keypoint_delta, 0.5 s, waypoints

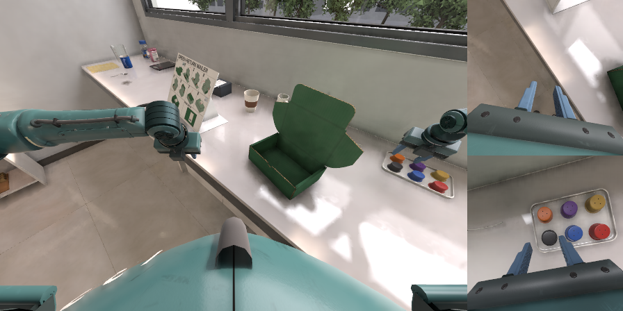R 637 412 400, 26 92 30, 74 1 -67, 54. L -151 361 354, -6 90 43, 100 5 2, 34. Base. Head 0 46. Camera 1325, 0 72 70, 100 0 0

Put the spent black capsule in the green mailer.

R509518505501499501501500501 L500500500 B500500500
